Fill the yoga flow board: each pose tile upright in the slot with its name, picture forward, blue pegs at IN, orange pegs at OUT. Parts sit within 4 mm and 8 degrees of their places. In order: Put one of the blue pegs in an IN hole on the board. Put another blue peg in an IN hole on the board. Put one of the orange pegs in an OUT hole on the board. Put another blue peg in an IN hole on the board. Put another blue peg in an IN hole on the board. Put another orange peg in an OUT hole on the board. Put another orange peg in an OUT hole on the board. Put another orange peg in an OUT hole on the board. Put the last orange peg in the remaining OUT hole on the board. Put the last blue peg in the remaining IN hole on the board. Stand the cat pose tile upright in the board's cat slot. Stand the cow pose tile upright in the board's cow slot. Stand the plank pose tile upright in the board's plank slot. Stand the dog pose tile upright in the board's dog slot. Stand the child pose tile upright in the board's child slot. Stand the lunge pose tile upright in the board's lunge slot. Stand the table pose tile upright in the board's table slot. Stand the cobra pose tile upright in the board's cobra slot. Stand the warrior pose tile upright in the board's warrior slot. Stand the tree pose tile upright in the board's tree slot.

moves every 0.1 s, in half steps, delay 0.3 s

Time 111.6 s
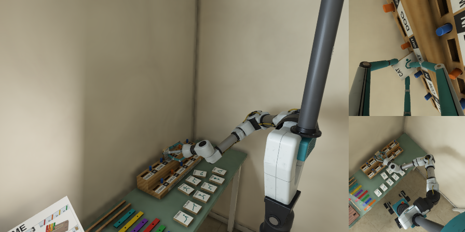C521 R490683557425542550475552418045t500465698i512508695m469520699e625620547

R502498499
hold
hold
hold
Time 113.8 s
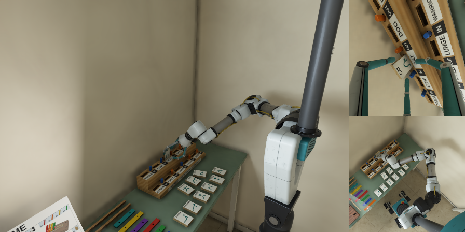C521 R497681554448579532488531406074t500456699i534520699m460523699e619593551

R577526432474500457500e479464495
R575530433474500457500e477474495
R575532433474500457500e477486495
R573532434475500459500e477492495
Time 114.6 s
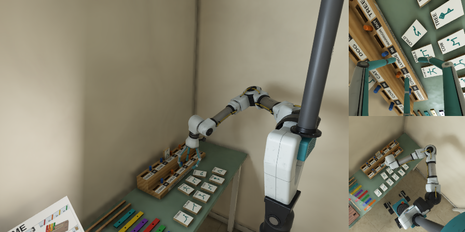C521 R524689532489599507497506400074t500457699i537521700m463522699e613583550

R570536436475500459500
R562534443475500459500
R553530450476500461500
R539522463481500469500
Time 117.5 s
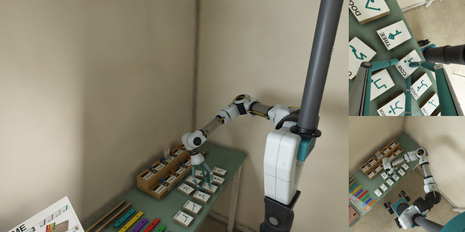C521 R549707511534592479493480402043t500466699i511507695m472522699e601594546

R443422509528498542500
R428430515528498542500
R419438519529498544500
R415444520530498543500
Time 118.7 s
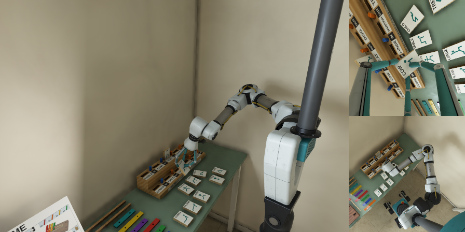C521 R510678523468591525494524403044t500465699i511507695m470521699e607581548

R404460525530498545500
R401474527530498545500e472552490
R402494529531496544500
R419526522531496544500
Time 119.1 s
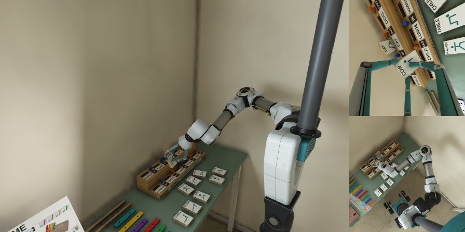C521 R493670529448576539488538408044t500465699i511507695m469520699e603586547

R441554514530498543500
R469560506523498533500
R488546500515498524500
R496524497509498513500
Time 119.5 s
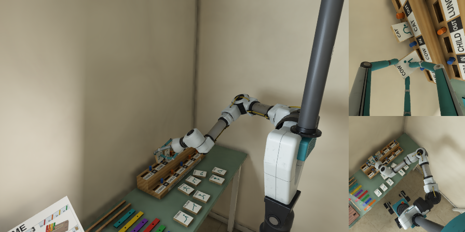C521 R477671534431554549478549416044t500465699i511507695m469520699e598599545

hold
hold
R501498497
hold
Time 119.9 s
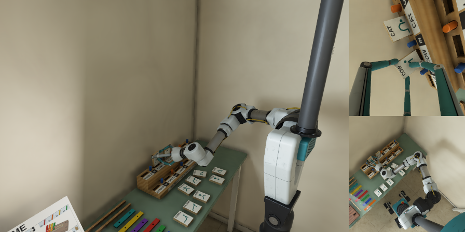C521 R475676535426543552473552419044t500465699i511507695m469520699e597608543

hold
R502502495503500501500
R501508493
R500516491503500501500
R498518492e490510494
R498518492499500503500
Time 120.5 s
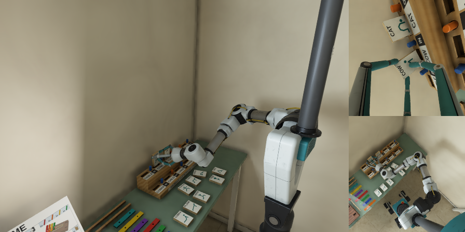C521 R475677535426542552473553419044t500465699i511507695m469520699e597609543

R500516496495500503500
R504512503485502502500
R508510507477502499500
R507506505480500497500
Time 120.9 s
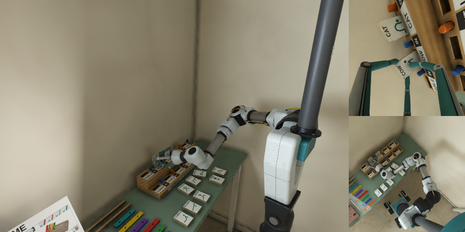C521 R475680534426541553473553420044t500465699i511507695m469520699e596611542

hold
hold
hold
hold
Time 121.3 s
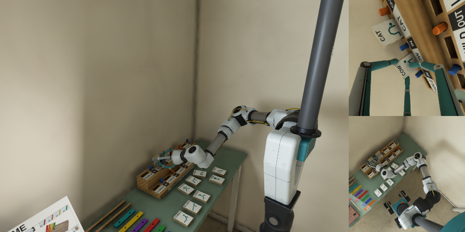C521 R476682535426547548472544415044t500465699i511507695m469520699e600611543

R499494498492500490500t500508499m507490498
R499490498486500478500t500499500m500500501
R497486499481500469500i501501500m499500500
R499486498479500466500t500498500i502501500m499500500
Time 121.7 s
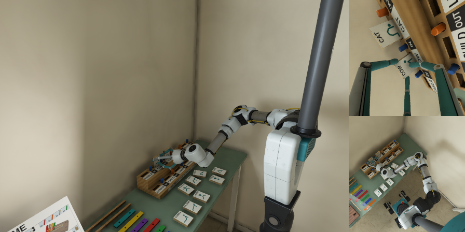C521 R476682535427549547473543414045t500465699i511507695m468520699e600610544

R499486498479500466500t500498500i503502500m499500499e474424498
R501482497478500469500t500498500i503502500m498501500
R507472492483500473500t500492500i514508502m493503500
R518458483486500478500t500493500i520511503m493503500
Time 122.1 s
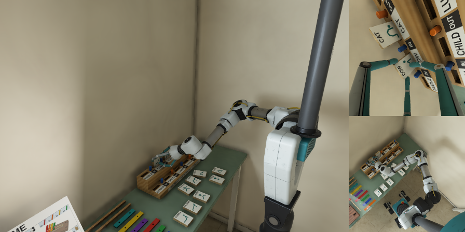C521 R477682535437566541480537409049t500462699i513508695m466521700e597600544

R533434473484500475500t500497500i519510503m496501500
R548416462481502469500i511506502m500499500
R563416440477502462500m502498500
R575434420473500460500i502501501m503498500e500408488
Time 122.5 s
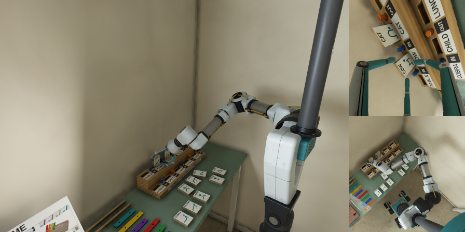C521 R480677533447578534485531406073t500455699i532519698m460524700e595588544

R576474406472500458500e486434483
R570510400472500458500m501499500
R563542399474500457500
R555558401474500457500
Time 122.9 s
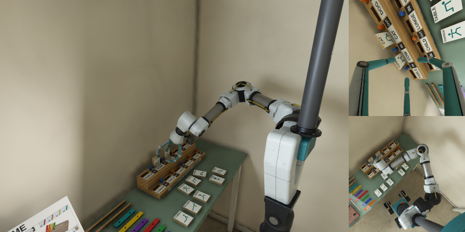C521 R492667521464591522490520403074t500456699i537521700m462522700e596572543

R552570403474500457500
R548572405473500460500
R548574405473500460500e444546474
R548574405473500460500
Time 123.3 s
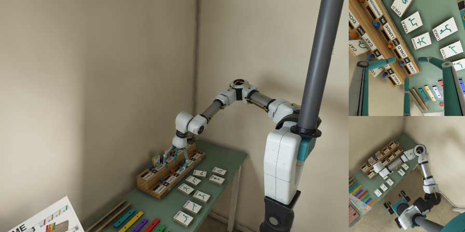C521 R503676504487599508493507400074t500456699i537521700m462522700e588573539

R546576406473500460500
R545574407473500460500
R540568416473502460500
R536560428474502462500
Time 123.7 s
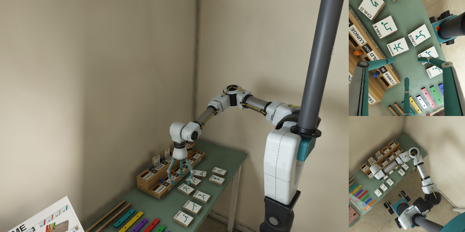C521 R513689488510599493494494400074t500456699i537521700m462522700e579581535

R525544445481500469500
R516530464487500480500
R509514479
R506506490
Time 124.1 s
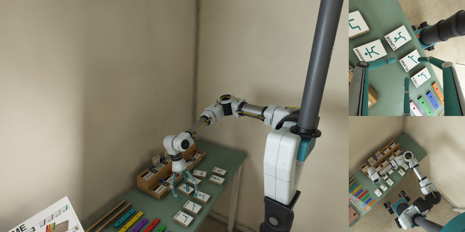C521 R520699475531593479490481402074t500456699i537521700m462522700e572594529

hold
hold
hold
hold
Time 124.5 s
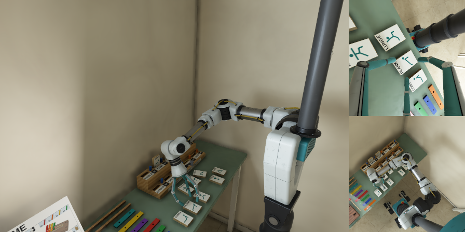C521 R521701472535591476489479403074t500456699i537521700m462522700e571596528

hold
hold
R500500500
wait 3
R501510497e495504496
R501522497501498497500e492510490
R501532497e491518489
R500532496t500503500i497499500m503499500e495522491
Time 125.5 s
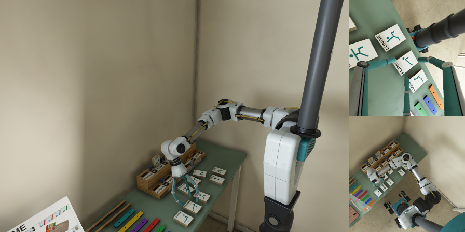C521 R521701473535591476489479403074t500456699i537521700m462522700e571597528

R500528496t500508500i492496500m507496500e496518493
R501520497t500512500i489494500m510494500
R501512497t500512500i489494500m510494500
Rt500501500i499499500m502498500
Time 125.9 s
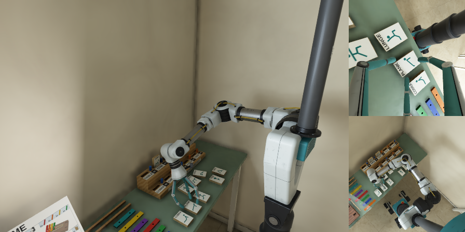C521 R522706473536590477490479403071t500458699i536521700m464521700e569600526

Rt500505499i496497498m507492498
Rt500510497i490494496m514487496
Rt500514497i486492496m517486495
Rt500514497i490494497m516485495
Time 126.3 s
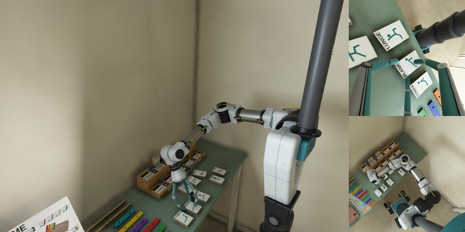C521 R522708473536590477490479403057t500463700i527516700m469521700e569600526

R502488499502500504500m514483496
R501472502504500507500m512482496
R504450516509498513500
R507432537516498521500
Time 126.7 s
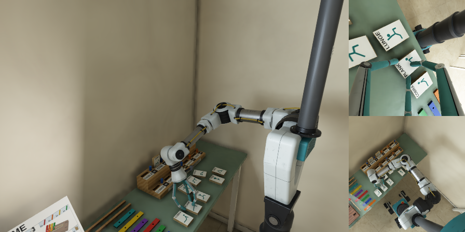C521 R522708472536590477490479403044t500465699i513507695m472522699e569600526

R510426563521498530500m512481495e558420552
R511432590523498533500e575416557
R512442610524498535500e586428557
R511454620526498534500
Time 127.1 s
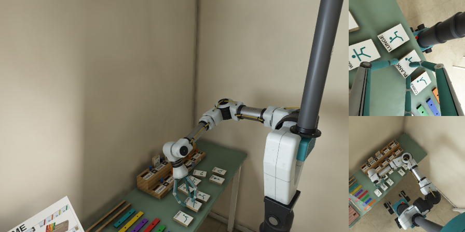C521 R522701477528594483492484402044t500465699i512507695m472522699e575591532

R511462624526498534500m512480495
R509466625526498534500
R509466628526496536500
R509468628526496536500
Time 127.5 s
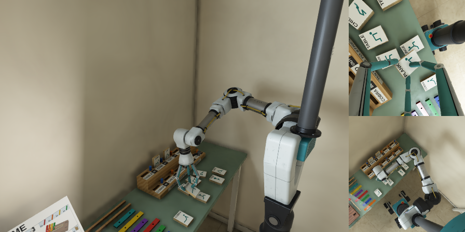C521 R522692496509600496495497400044t500465699i512507695m471521699e590580541

R509470628526498536500e611492535
R509470628526498536500
R509470628526498536500
R508472626526498536500
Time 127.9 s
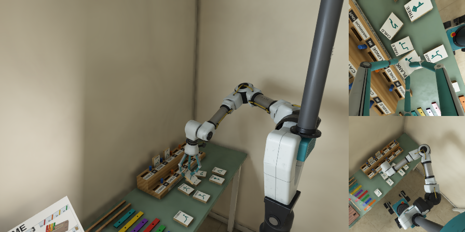C521 R522687519489599511496511401044t500465699i512507695m470520699e608578548

R507472629526498536500m512481495
R505472630526498536500e616562511
R506472631526498536500e615560505
R508474630526498536500e605556499
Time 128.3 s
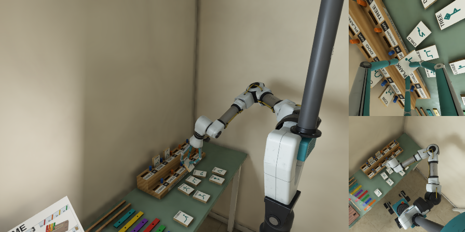C521 R522682541469592525494524403044t500465699i512507695m470520699e626580552

R507472633526498536500
R504474632526498536500
R503476633527498537500
R503478633527496537500
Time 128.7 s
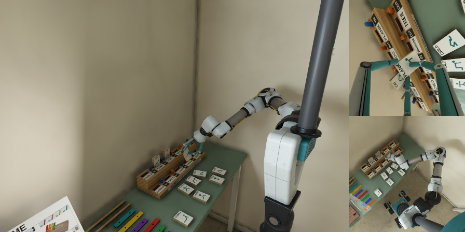C521 R522677564451579536489536407045t500465699i512507695m469520699e643589552

R502490627529496536500
R503506613528496535500m512480496
R503524585524498530500
R503532551517498523500
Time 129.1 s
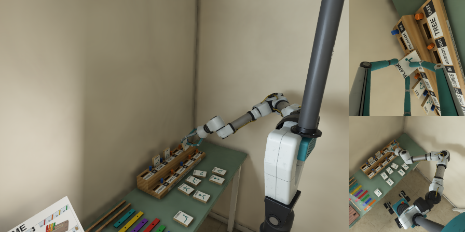C521 R521672587436562546481546413045t500465699i512507695m469520699e653597551

R503526521510498515500
R500514504
hold
hold
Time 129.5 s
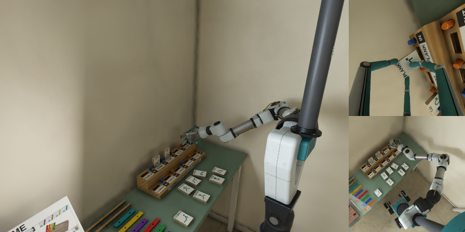C521 R521675602427545552474553419045t500465699i512507695m468519699e656609548

hold
Rm515482495
hold
hold
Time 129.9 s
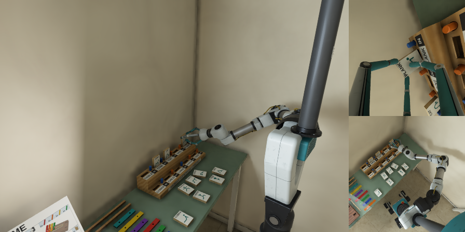C521 R520677602426542552474553420045t500465699i512507695m468519699e656611548

R500494496
R498492496
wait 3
R502498495505500504500
R501500493507500508500
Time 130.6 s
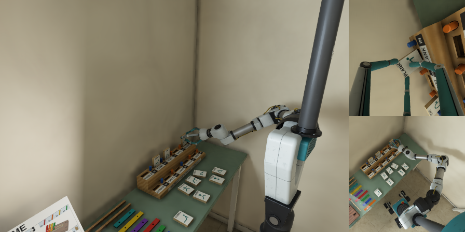C521 R520676602426542552474553420045t500465699i512507695m468519699e656611548

R501508490507500508500
R499514489
R497518490500500504500
R497516495496500505500
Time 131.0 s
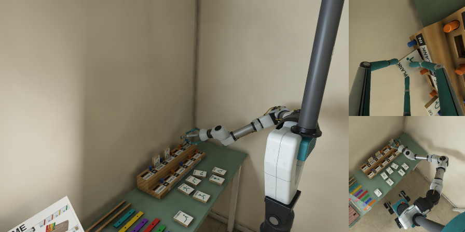C521 R520677602425539553472554421045t500465699i512507695m468519699e656613547

R504512503485500502500
R507506505477500499500
R507502505478500498500
hold
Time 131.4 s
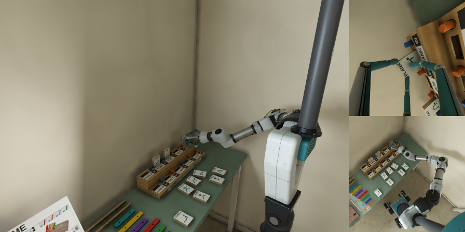C521 R520680602424538553471552420045t500465699i512507695m468519699e656616546

R502498499
hold
hold
R498492496493500488500t500510498m512487497
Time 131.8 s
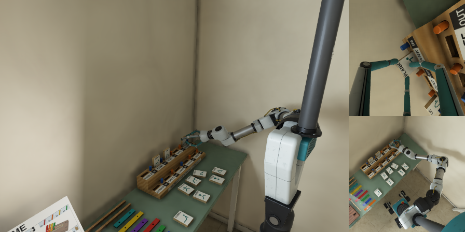C521 R521681602424544549471544415045t500465699i512507695m468519699e657614547

R496488497486500478500t500503499m504495499e470420524
R496484497480500468500t500499500m499500500e455386530
R499484498478500464500t500499500i501501500m498500500e446376525
R502484499477500462500t500499500i502501500m498500500e435378520
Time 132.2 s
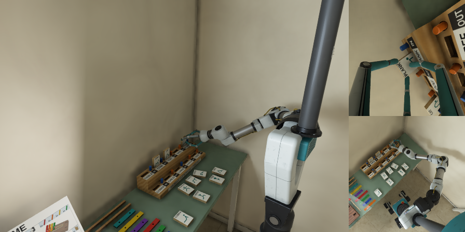C521 R521681602426549547473543414046t500464699i512507695m468520700e655609549

R506482499477500462500t500498500i503502500m498501500e433380512
R512476493481500469500t500495500i508505501m495502500e455404506
R524468485486502475500t500492500i517510503m493503500e483428498
R541466466485502472500i519511504m496501500e500440496
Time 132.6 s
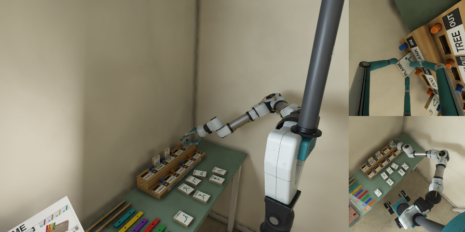C521 R521680602437568539482536409050t500462699i514508695m466521700e645590552

R554466452480502468500t500498501i514508503m499500500e508442493
R565482435474500462500t500502500i507504501m502498500e515460494
R569502423472498458500i503502500e512492498
R570522420471498456500i502501500e510520501
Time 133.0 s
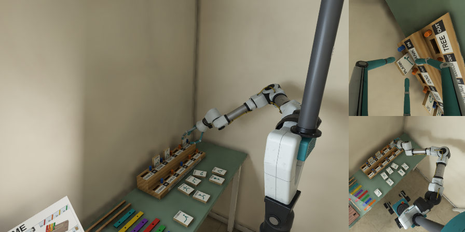C521 R527676598449579533486530406074t500454699i534520699m461523700e644578552

R567532422473498455500e500536504
R565540423474500457500
R561542425474500457500
R561542425474500457500
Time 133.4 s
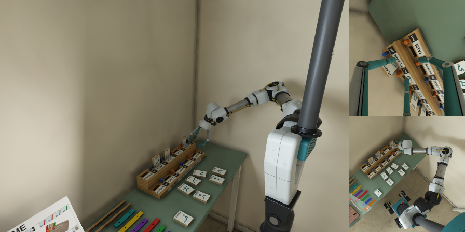C521 R540679585469593519493518402074t500457699i537521699m462521700e646579551

R560542426472500458500
R561544428472500458500
R559546429472500458500e447508504
R559546429475500459500e446510502
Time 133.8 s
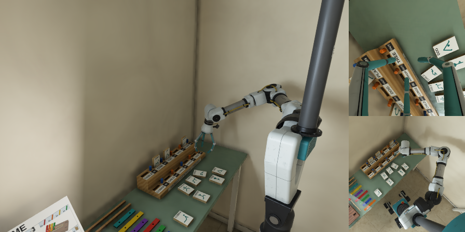C521 R552687572492600505495505400074t500457699i537521699m462521700e642580552

R557546430475498459500e441514501
R552544437475498459500
R543538446475500459500
R531528460480500468500
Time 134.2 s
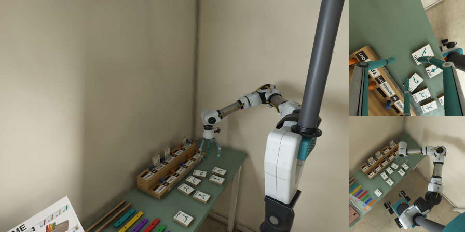C521 R563695560515598490495491401074t500457699i537521699m462521700e633582552

R520518471486500478500
hold
hold
R503498496
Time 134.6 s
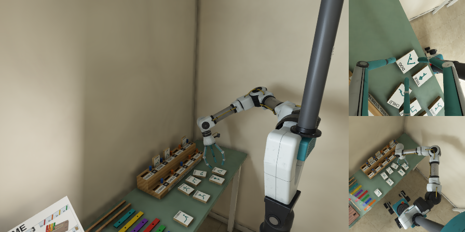C521 R571700552535591478493479402074t500457699i537521699m462521700e624586552

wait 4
R502500499
hold
hold
hold
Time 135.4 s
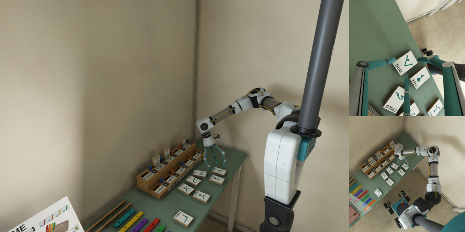C521 R571701551536591477492479403074t500457699i537521699m462521700e623586552

hold
R500510496
R500522496502500499500
R500530496
R500532496t500502501i498499501m503499500
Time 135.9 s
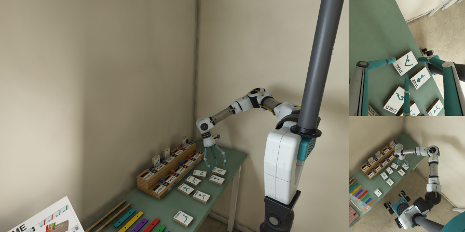C521 R571701551536591477492479403074t500457699i537521699m462521700e623587552

R500526496t500508501i493496501m507496500
R500518496500500500500t500512500i490494500m511494500
R501510497t500512500i489494500m511494500
Rt500502499i498499499m501498499
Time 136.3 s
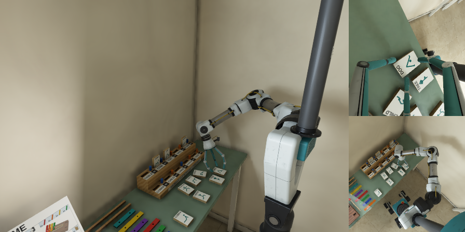C521 R571707551536591478492479403068t500460700i535520700m465520700e621590552

Rt500506498i495497498m507492497
Rt500511497i490494496m513487496
Rt500514497i486492496m517485496
hold
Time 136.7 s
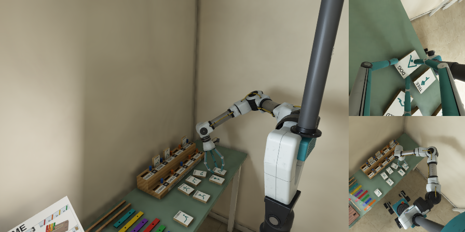C521 R571708551536591478492479403057t500464699i526515699m469521699e621591552

R500490496501500502500m515484496e500490500
R500478496506500506500i499499500m513482496
R495458498510498515500
R488440502519498526500
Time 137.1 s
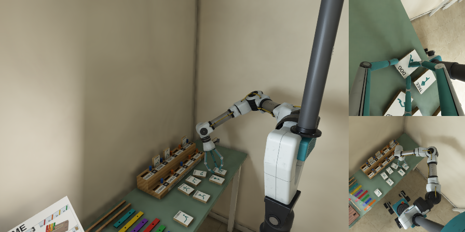C521 R572708551536591478492479403044t500465699i513507695m472522699e621590552

R476428506524498535500m512481496
R460426511527498540500
R444430515528498542500
R434438521530498543500m512480496
